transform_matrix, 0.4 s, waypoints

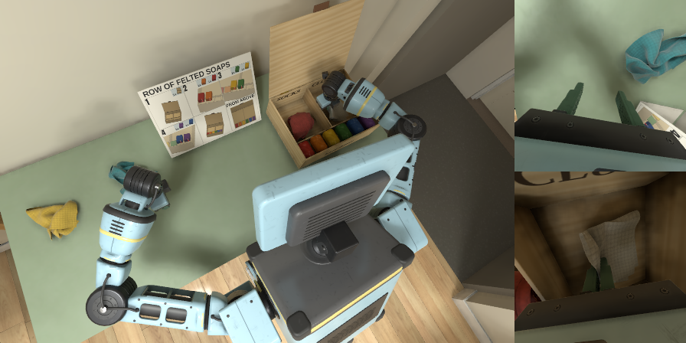R 579 -466 858, -1 -29 -96, -1 -96 29, 3. L 495 329 971, 1 0 -100, 100 0 1, 60. Base. Camera 225 214 1868, 22 -23 -95, -48 -87 10
right matrix: 1.000 -0.011 -0.013 0.579 -0.014 -0.956 -0.294 -0.466 -0.009 0.294 -0.956 0.858; gripper: 0.003
left matrix: 0.000 1.000 0.010 0.495 1.000 0.000 0.004 0.329 0.004 0.010 -1.000 0.971; gripper: 0.060
base: 0.000 0.000 0.000

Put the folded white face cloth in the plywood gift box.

right matrix: 1.000 -0.010 -0.014 0.580 -0.013 -0.972 -0.235 -0.455 -0.012 0.235 -0.972 0.857; gripper: 0.028
